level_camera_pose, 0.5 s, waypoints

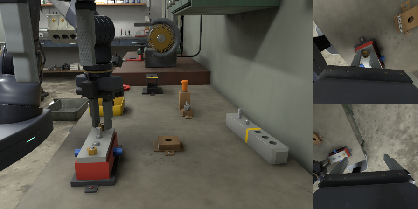R -114 40 316, 0 100 0, -26 0 -97, 110. L -140 230 616, 0 100 0, 88 0 -47, 28. Camera 313, 0 28 96, 100 1 0
R471510329500600500474500403110 L465558404500600500588500453028

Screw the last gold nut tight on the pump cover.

L465558404500600501599500517001
